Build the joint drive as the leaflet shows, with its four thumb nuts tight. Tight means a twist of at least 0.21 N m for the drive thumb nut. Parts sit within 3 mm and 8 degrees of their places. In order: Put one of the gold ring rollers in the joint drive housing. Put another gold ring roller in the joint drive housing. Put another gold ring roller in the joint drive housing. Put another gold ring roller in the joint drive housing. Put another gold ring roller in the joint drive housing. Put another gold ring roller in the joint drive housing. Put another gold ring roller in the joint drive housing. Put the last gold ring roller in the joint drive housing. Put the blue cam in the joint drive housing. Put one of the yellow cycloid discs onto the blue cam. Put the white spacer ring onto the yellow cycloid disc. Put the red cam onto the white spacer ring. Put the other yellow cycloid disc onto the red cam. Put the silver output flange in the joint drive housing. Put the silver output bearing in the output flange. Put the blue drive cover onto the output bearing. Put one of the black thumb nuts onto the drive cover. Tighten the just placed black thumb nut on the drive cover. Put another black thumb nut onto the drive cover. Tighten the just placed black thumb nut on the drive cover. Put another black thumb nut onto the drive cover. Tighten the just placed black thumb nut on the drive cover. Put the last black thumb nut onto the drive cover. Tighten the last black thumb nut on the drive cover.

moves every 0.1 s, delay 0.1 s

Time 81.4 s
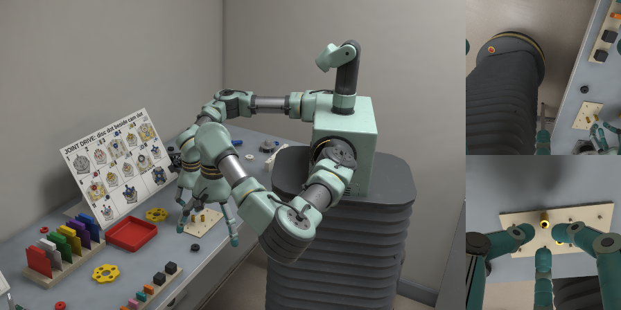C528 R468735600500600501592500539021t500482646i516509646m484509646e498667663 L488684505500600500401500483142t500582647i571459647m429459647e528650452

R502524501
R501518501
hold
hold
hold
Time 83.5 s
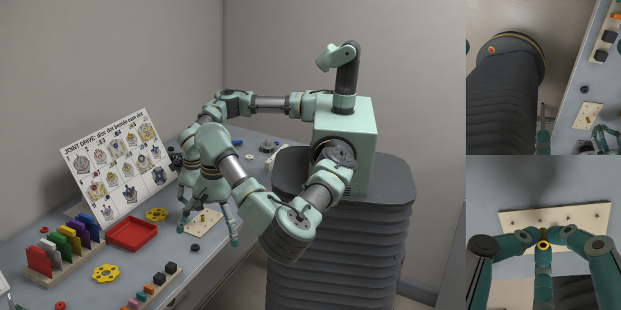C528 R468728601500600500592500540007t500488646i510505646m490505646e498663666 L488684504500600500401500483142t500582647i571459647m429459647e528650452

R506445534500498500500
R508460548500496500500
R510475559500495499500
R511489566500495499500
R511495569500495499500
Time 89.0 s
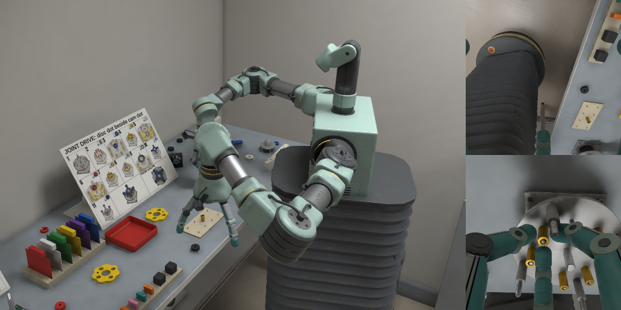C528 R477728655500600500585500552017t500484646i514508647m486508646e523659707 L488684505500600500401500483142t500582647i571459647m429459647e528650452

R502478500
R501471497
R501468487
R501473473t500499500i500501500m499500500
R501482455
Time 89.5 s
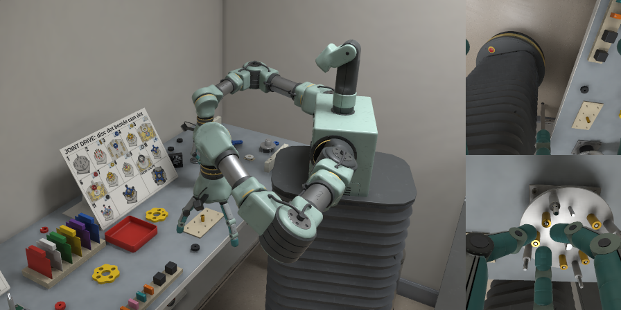C528 R477718653500600500585500552017t500484646i514508647m486508646e523654707 L488684505500600500401500483142t500582647i571459647m429459647e528650452

R501490442i501501500e469501464
R501495434
R501498432t500499500m499501500
R501499431
R501500431
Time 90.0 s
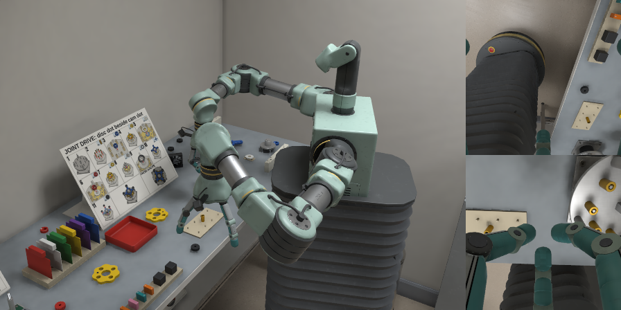C528 R476715629500600500585500552019t500482646i515509647m485509646e511653693 L488684504500600500401500483142t500582647i571459647m429459647e528651452

R501504432
R501511436
R501524449
R501536463
R501544480
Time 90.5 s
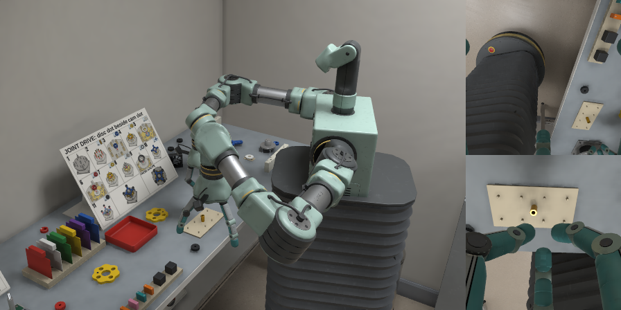C528 R476720604501600501585499552020t500482646i515509647m484509646e500656671 L488684504500600500401500483142t500582647i571459647m429459647e528650452

R501544492
R502535499
R502525500
R501522500
R501524500
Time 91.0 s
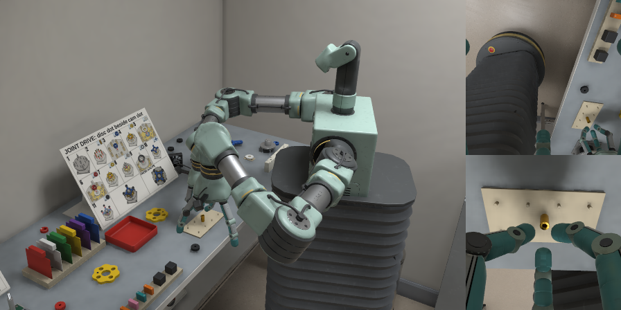C528 R476736600500600500585500552020t500482646i515509647m484509646e498667666 L488684505500600500401500483142t500582647i571459647m429459647e528650452

R501525501
R501521501
R501514501
hold
hold
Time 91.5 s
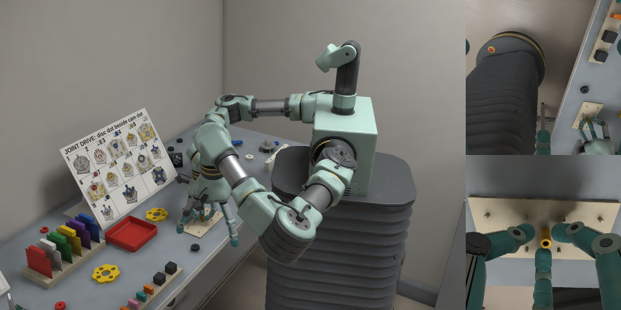C528 R475743600500600500585500552020t500482646i515509647m484509646e499672666 L488684504500600500401500483142t500582647i571459647m429459647e528650452

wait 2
R502499502t500501499i498499499m502499499
R503499502500500501500t500505498i493496497m506497497
Rt500504500i496497500m504498500
Ri497498501m502499501
Rt500502501i498499501m501499502
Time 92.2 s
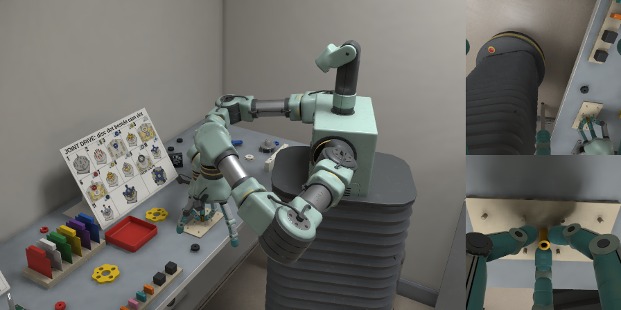C528 R476744601500600500585500552012t500485645i511506645m488507645e499673666 L488684504500600500401500483142t500582647i571459647m429459647e528650452

R502497501t500504501i496498501m503498501
R502492501t500504500i495497500m504498500
R502483501t500501499i498499499m501499499
R501467501t500504497i493496495m506496496e499483503
R501452503t500508495i489493492m511493493
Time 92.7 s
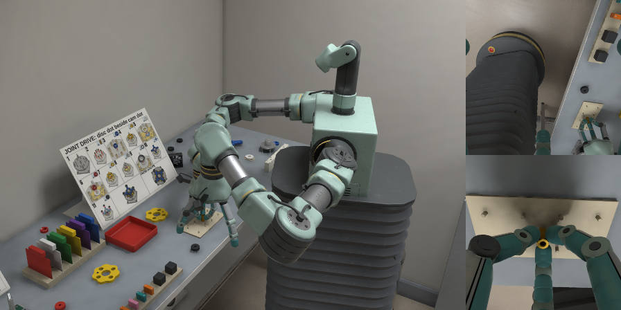C528 R476742601499600500585500552009t500487647i510506648m488507647e499672667 L488684504500600500401500483142t500582647i571459647m429459647e528650452

R501439508t500511495i486492491m514492492
R502434515500499500500i487493492m514493492
R502438529500493500500t500510495
R503449543500487500500i488492492
R503466558500481500500
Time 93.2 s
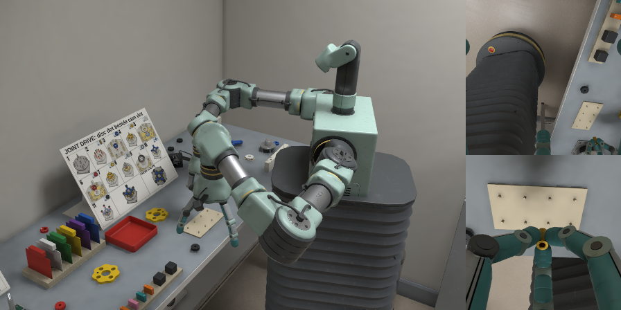C528 R476721604499600500585501553006t500488646i508505646m489506646e500658671 L488684504500600500401500483142t500582647i571459647m429459647e528650452

R503482568500479499500
R503493573500478499500
R503497575500478500500
R503499575500478500500
R503499574500478500500
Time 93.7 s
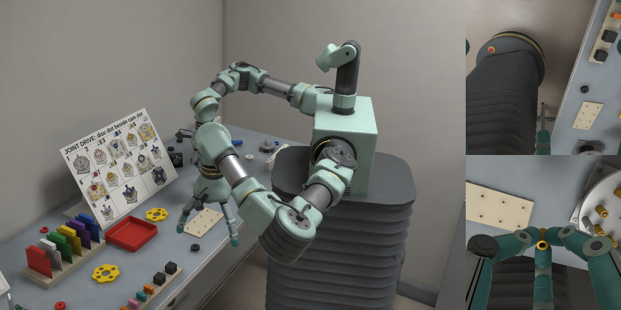C528 R477712630499600500567501574006t500488646i509505646m490506646e511649692 L488684505500600500401500483142t500582647i571459647m429459647e528650452

R503501573501477500500
R503504569501477500500
R503512556501483500500
R502520540500490500500
R502525522
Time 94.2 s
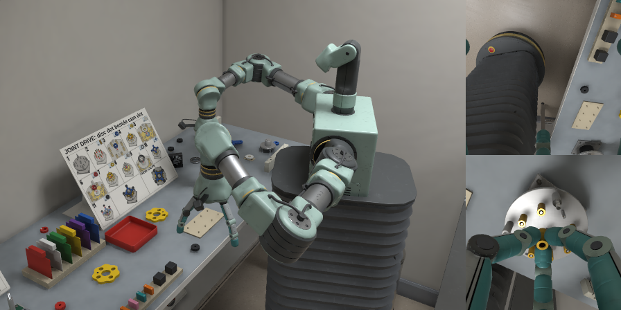C528 R478714658499600500541501591006t500488646i509505646m490506646e527648709 L488684505500600500401500483142t500582647i571459647m429459647e528651452

R501523510
R501515503
hold
hold
hold
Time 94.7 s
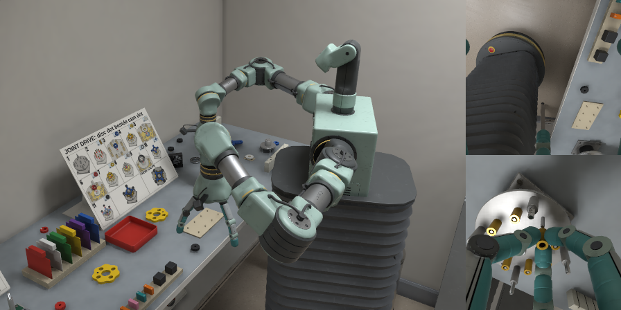C528 R478722663500600499538501592006t500488646i509505646m490506646e529652712 L488684505500600500401500483142t500582647i571459647m429459647e528651452

hold
R501500500
R500502500501500500500
R500504500
R500505500
R500505500
R501506500
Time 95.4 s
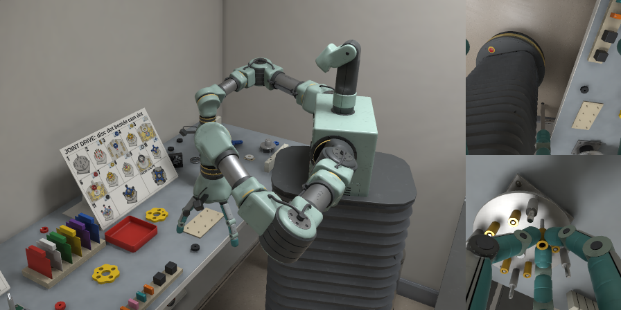C528 R478723663500600500538500592006t500488646i509505646m490506646e528653712 L488684505500600500401500483142t500582647i571459647m429459647e528650452

R501506500
R501507500
R501506500
R501506501
R501506501
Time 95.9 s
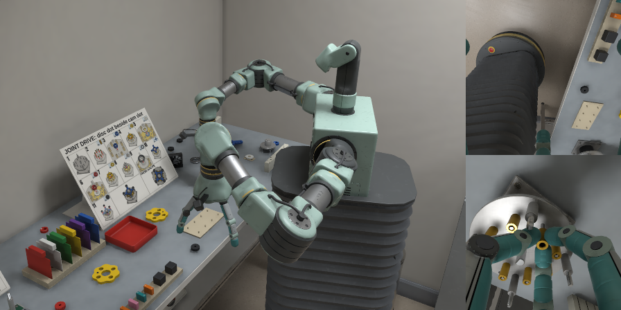C528 R478726663500600500538500592006t500488646i509505646m490506646e528654711 L488684505500600500401500483142t500582647i571459647m429459647e528651452

R501506501
R501506500
R501506500
R501504500
hold
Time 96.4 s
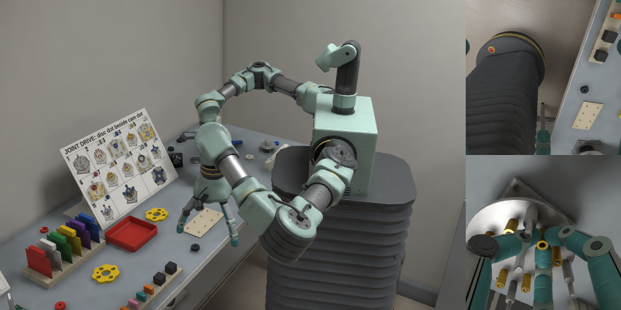C528 R478729663500600500538500592006t500488646i509505646m490506646e528656711 L488684505500600500401500483142t500582647i571459647m429459647e528651452

hold
hold
Rt500507496i491494494m510495494
Rt500502499i497498498m503498498
Rt500499500i501500500m499500500
Rt500498500i502501500m498501500
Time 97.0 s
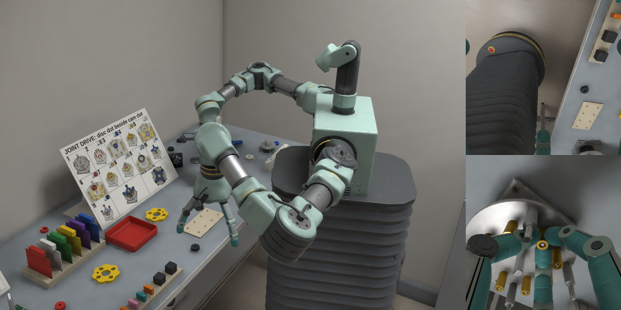C528 R478730663500600500538500592007t500488646i509505646m489506646e528657711 L488684505500600500401500483142t500582647i571459647m429459647e528651452

Rt500497500i502502500m497502500
Ri502501500
Ri502501500
Ri503501500
Ri502501500
Rt500499500i502501500
hold
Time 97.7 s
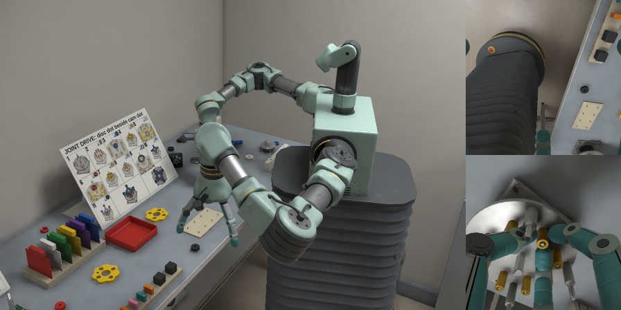C528 R478730663500600500538500592016t500484646i514508646m486508646e528657711 L488684505500600500401500483142t500582647i571459647m429459647e528651452

hold
R501498501
R501493501
R501488501499500500500
R501485500
R502483500
R502476501
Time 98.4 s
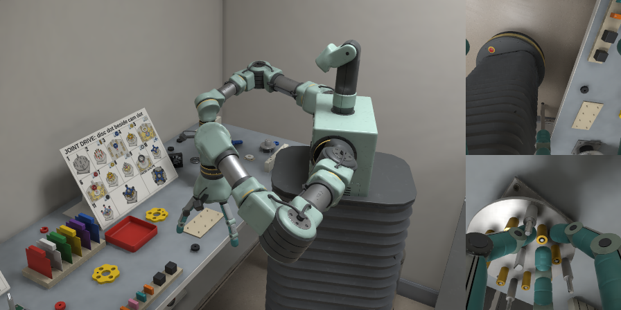C528 R478727663500600500538500592017t500483646i514508646m486508646e528655712 L488684505500600500401500483142t500582647i571459647m429459647e528650452

R504469504t500499500
R512468514500503500500
R523475527500507499500i501501500m499501500
R534484541500511499500
R541492550500513500500t500499500i502501500m498501500
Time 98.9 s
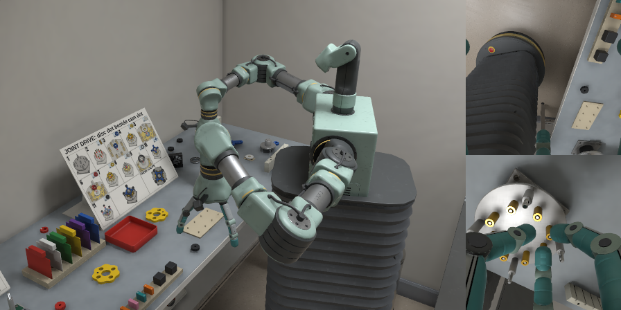C528 R480717666500600500541500591018t500483646i514508646m486508646e532650714 L488684504500600500401500483142t500582647i571459647m429459647e528650452

R545497555500514500500
R546499557500515500500t500498500i502501500m498501500
R547499557500515500500
R547499557500515499500t500498500m498501500
R547499556500515499500
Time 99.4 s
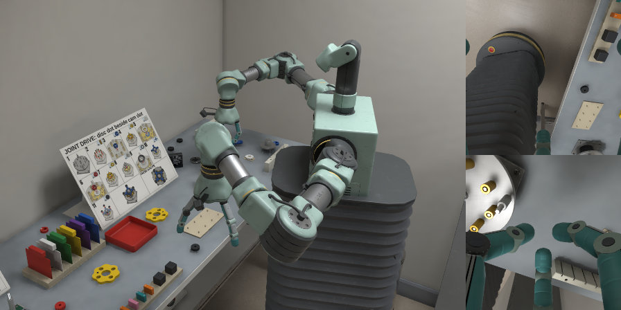C528 R497715687500600499557501582022t500481646i517510646m483510646e556651727 L488684505500600500401500483142t500582647i571459647m429459647e528651452

R547500556500515499500t500498500i501501500
R547499556501515500500
R547499557501515500500t500498500i502501500m499501500
R547499556501515500500
R546499556500515500500i502501500m498501500
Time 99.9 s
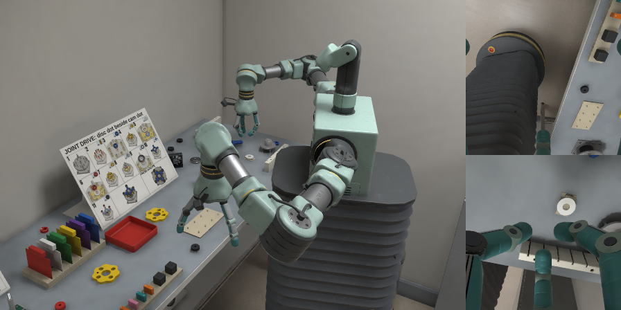C528 R516715709500600499573501568026t500479646i518510646m482510646e583656732 L488684505500600500401500483142t500582647i571459647m429459647e528651452

R546499556500514499500t500499500
R546499556500514499500t500498500i502501500m498501500
R547500556501515499500i501501500
R546501555501516500500t500498500i502501500m498501500
R545509553501518500500e533513491
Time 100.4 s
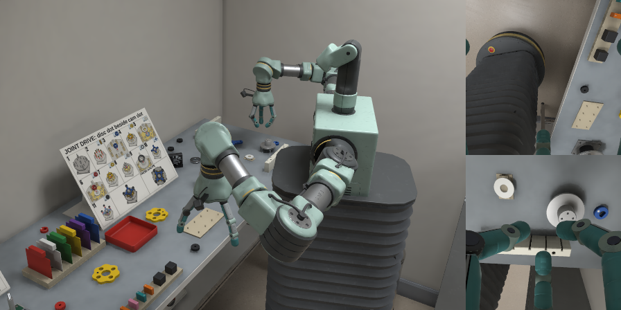C528 R535715732500600499585501552031t500476646i520512647m480512646e605663731 L488684505500600500401500483142t500582647i571459647m429459647e528650452

R541518549501519500500t500498500i502501500m498501500e527512492
R533532538500519499500e520514493
R523541527501517499500
R513540515501513500500
R506531506501508500500
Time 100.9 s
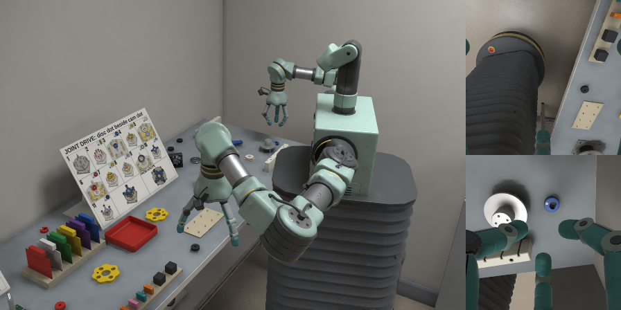C528 R550724750500600499596500529036t500474646i522513647m478513646e616668727 L488684505500600500401500483142t500582647i571459647m429459647e527651452

R503517501
R502507499500502500500
R501501499
hold
hold
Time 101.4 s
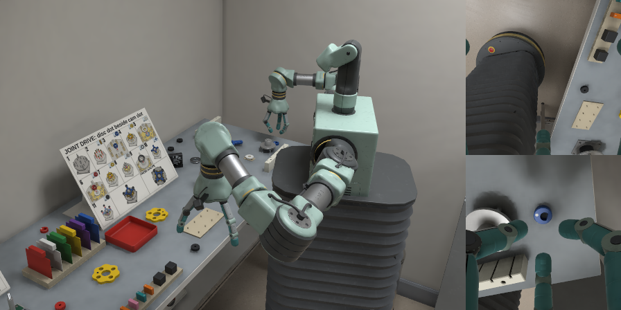C528 R551732752500600500598500522036t500474646i522513647m478513646e617669727 L488684505500600500401500483142t500582647i571459647m429459647e527650452

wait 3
R500498499
hold
hold
R501502499501498501500
R501507498501496501500
R502517498501491501500
R502525498500487500500e498505500
R502532499500488500500
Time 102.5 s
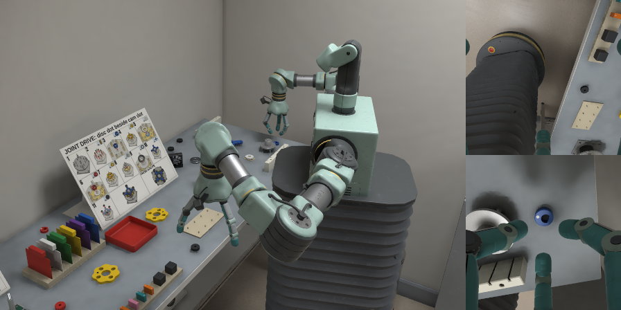C528 R551735751500600500597500526036t500474646i522513647m478513646e617669727 L488684505500600500401500483142t500582647i571459647m429459647e527651452

R501533499500491500500
R501528499
R501520500
R501511499
hold
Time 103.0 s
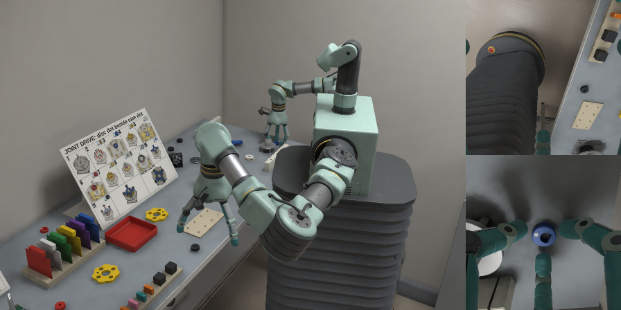C528 R551747751500600500593500537036t500474646i522513647m477513646e615671727 L488684505500600500401500483142t500582647i571459647m429459647e527650452

hold
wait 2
Rt500504500i496498500m503498500
hold
Rt500504500
Rt500504500i496498500m503498500
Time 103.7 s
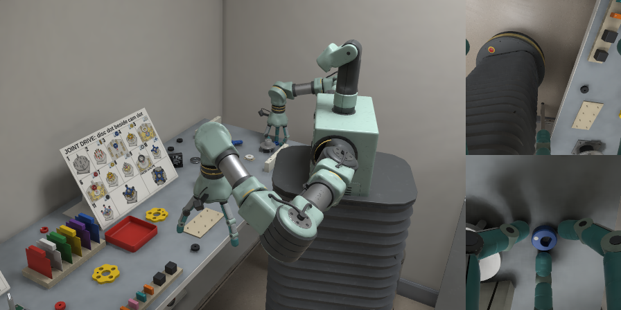C528 R551748751500600501593500537032t500477646i521512646m479512646e615671727 L488684505500600500401500483142t500582647i571459647m429459647e527650452

Rt500504500i496498500
Rt500504500m503498500
Rt500504500i497498500
Rt500499500i501500500m501499500
Rt500502499i496497498m503498499
Rt500503498i495497497m505497498
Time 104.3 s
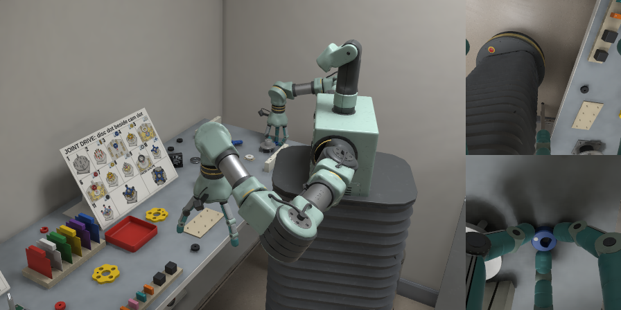C528 R551748751500600500593500537024t500481647i517510647m482510646e615671727 L488684505500600500401500483142t500582647i571459647m429459647e527650452

hold
R501500500t500504499
Ri496498499
hold
hold
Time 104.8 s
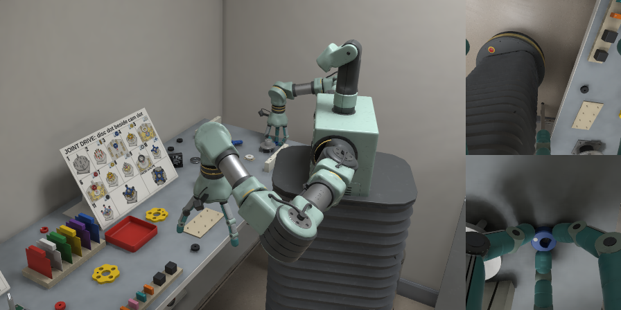C528 R551748751500600500593500537022t500482646i517510646m483510646e615671727 L488684505500600500401500483142t500582647i571459647m429459647e527650452

hold
R501494500
R501485500
R501467500
R500451498
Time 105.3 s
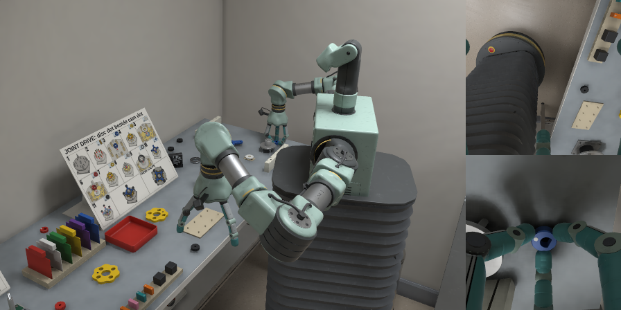C528 R551744751500600500593500537022t500482646i517510646m483510646e616670727 L488684505500600500401500483142t500582647i571459647m429459647e527650452

R498437494
R495432489500501500500
R490437481500506500500e493491503
R485447474499513500500e486492505
R479463466499527500500e481496506
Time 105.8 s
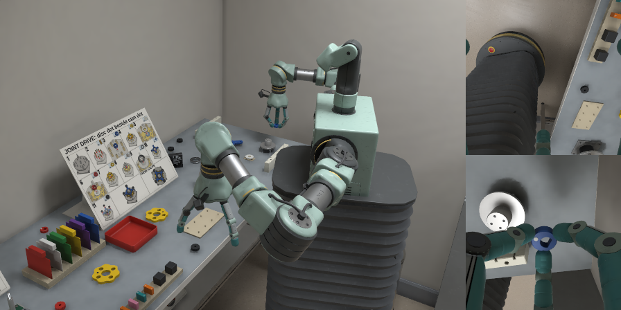C528 R549722748499600501594500534022t500482646i517510646m483510646e617667727 L488684505500600500401500483142t500582647i571459647m429459647e528650452

R474476460499540500500e477495507
R469488451500548500500e471494508
R464494444500551500500e465491508
R462498439499550500500e459487509
R461498439499550500500
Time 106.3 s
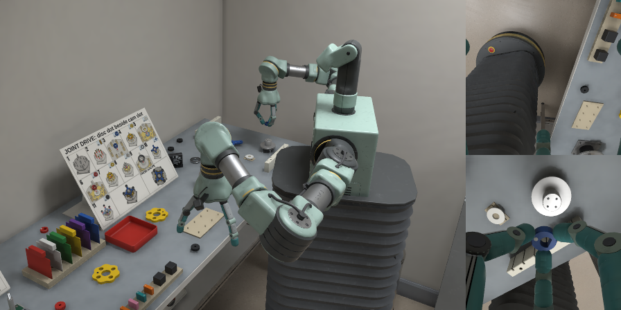C528 R537715730500600501598500480022t500482646i517510646m483510646e609665730 L488684505500600500401500483142t500582647i571459647m429459647e527651452

R462499439499549500500
R462499439499549500500
R462499438499550501500
R461499438499551501500e435477497
R461498437499551501500e430478492
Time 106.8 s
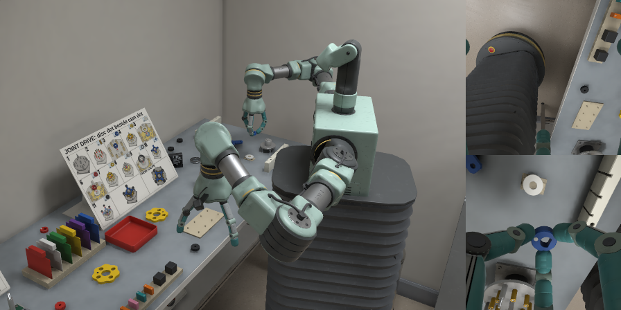C528 R521715706500600501564500423022t500482646i517510646m483510646e588657732 L488684505500600500401500483142t500582647i571459647m429459647e528650452

R460498437499551501500
R460498437499551501500
R460499437499552501500
R461499437499552500500
R461499437499551500500
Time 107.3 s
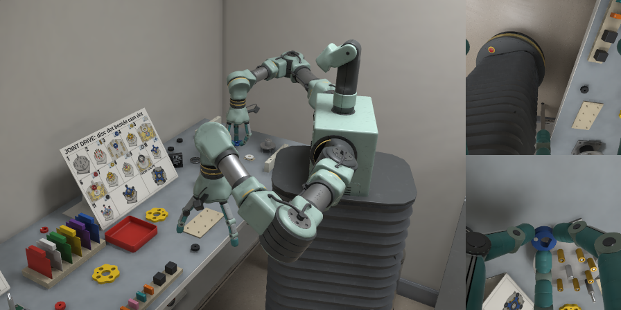C528 R504715682500600501499501400022t500482646i517510646m483510646e560650728 L488684505500600500401500483142t500582647i571459647m429459647e528650452

R464500443499550500500
R469502451499548501500e447506470
R477510462499537501500
R483518471499522501500
R490524482
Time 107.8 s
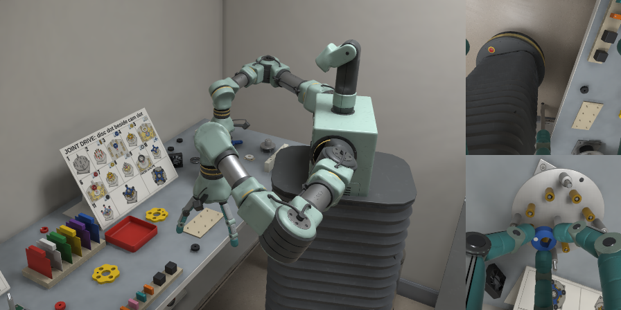C528 R490717660500600500439500421022t500482646i517510646m483510646e533653715 L488684504500600500401500483142t500582647i571459647m429459647e528650452

R495524491
R498517497
hold
hold
hold
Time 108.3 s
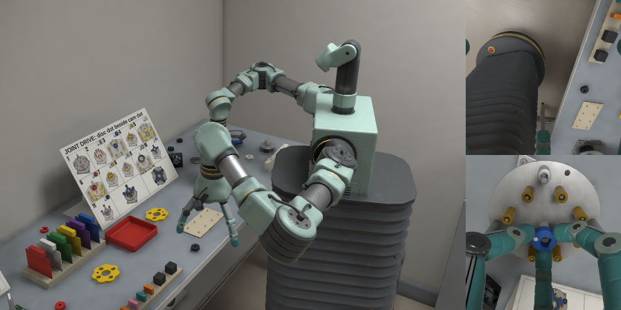C528 R488724658500600500437500422022t500482646i517510646m483510646e531657714 L488684505500600500401500483142t500582647i571459647m429459647e528650452

hold
hold
hold
R502499502
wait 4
R501499501500501500500
hold
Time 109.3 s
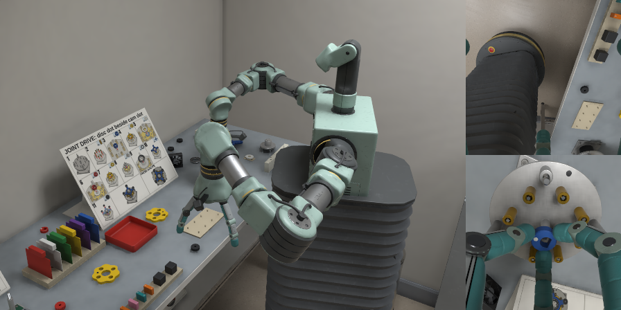C528 R488724658500600500437500422022t500482646i517510646m483510646e531657714 L488684505500600500401500483142t500582647i571459647m429459647e528650452

R501500501500502500500
R501502500
R501504500
R501506500
R501506501
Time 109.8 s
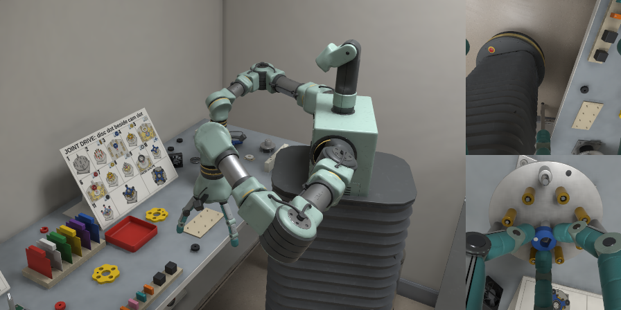C528 R488725658500600500436500423022t500482646i517510646m483510646e531658714 L488684505500600500401500483142t500582647i571459647m429459647e528650452

R501507501
R501506501
R501507500
R501506500
R501507500
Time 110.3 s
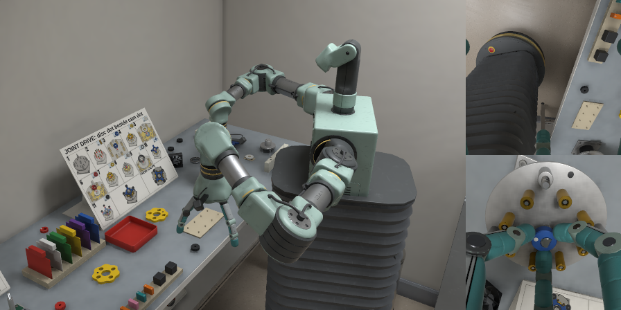C528 R488728658500600500436500423022t500482646i517510646m483510646e531659714 L488684505500600500401500483142t500582647i571459647m429459647e528650452

R501506501
R501506501
R501505501
hold
hold
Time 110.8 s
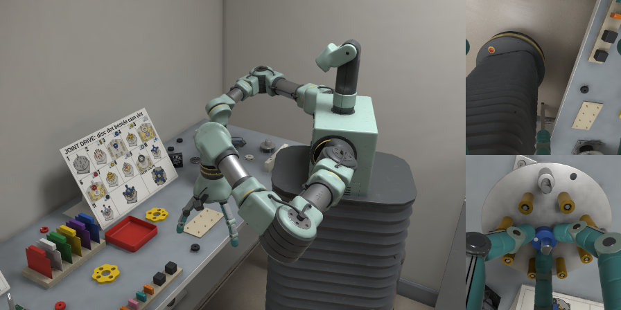C528 R488731658500600500436500423022t500482646i517510646m483510646e531661714 L488684505500600500401500483142t500582647i571459647m429459647e528650452

hold
hold
R502495500
R502490500
R502485500
R501482501
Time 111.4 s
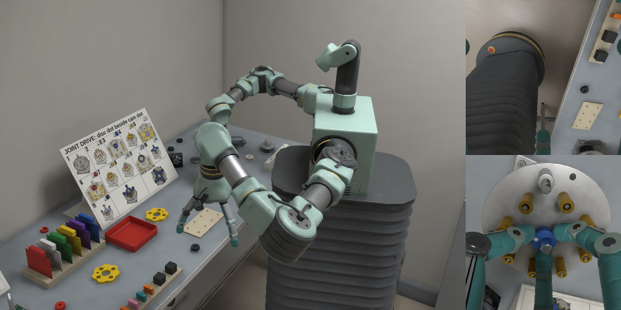C528 R488729658500600500436500423022t500482646i517510646m483510646e531660714 L488684505500600500401500483142t500582647i571459647m429459647e528650452

R501482501
R501484501
R502489500
hold
R501497500
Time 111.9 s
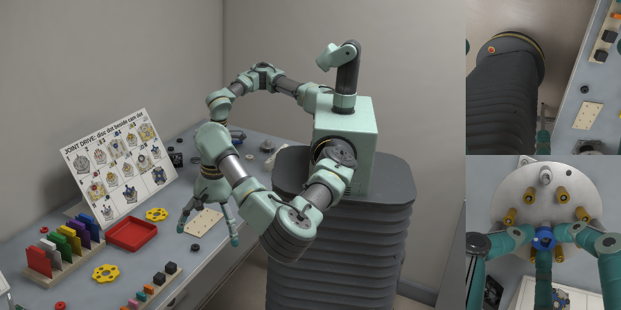C528 R488724658500600500436500423022t500482646i516510646m483510646e531658714 L488684505500600500401500483142t500582647i571459647m429459647e528650452

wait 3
R501499500500499500500
R501501500
R501503500
R501505500
R501506500
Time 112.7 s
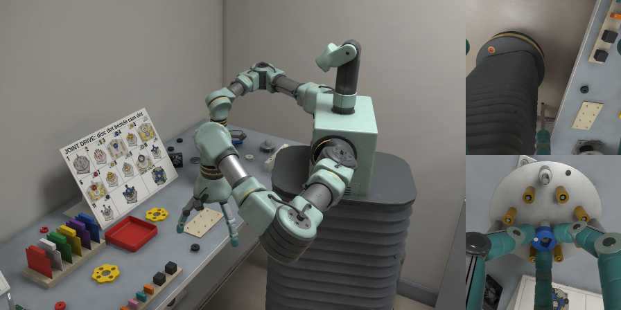C528 R488724658500600500436500423022t500482646i516510646m483510646e531658714 L488684505500600500401500483142t500582647i571459647m429459647e528650452

R501506500
R501507501
R501507501
R501507501
R501506500
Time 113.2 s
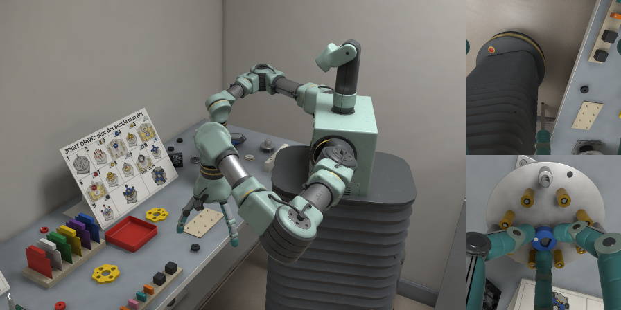C528 R488727658500600500437500423022t500482646i516510646m483510646e531659714 L488684505500600500401500483142t500582647i571459647m429459647e528650452

R501506500
R501506500
R501506500
R501505500
hold
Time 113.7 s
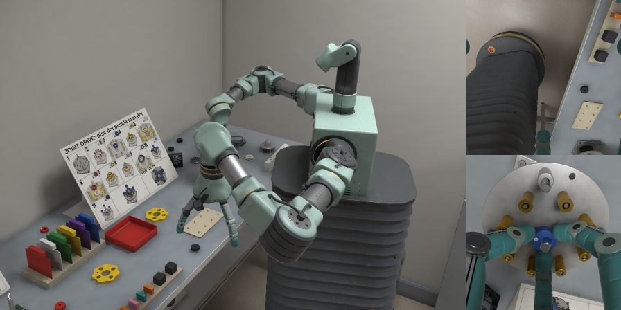C528 R488730658500600500436500423022t500482646i516510646m483510646e530661713 L488684505500600500401500483142t500582647i571459647m429459647e528650452

hold
Ri495499498
hold
hold
Rt500502499i498500499m502498499
